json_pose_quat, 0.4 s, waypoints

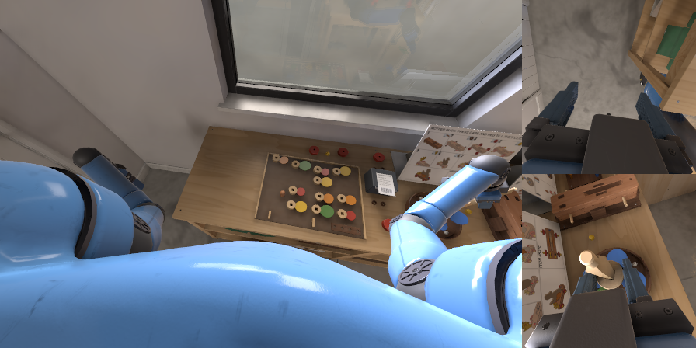R 441 -774 1033, -9 -66 -75, -99 13 0, 42. L 341 659 917, 0 0 -100, 0 -100 0, 94. Base. Camera 95 10 1650, 47 7 -88, 15 -99 0
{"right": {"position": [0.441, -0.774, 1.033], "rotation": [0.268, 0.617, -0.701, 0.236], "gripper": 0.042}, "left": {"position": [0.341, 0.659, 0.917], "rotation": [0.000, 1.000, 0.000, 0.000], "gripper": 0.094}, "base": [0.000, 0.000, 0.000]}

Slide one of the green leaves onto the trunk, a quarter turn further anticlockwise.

{"right": {"position": [0.441, -0.774, 0.939], "rotation": [0.267, 0.617, -0.701, 0.239], "gripper": 0.032}, "left": {"position": [0.340, 0.659, 0.917]}}
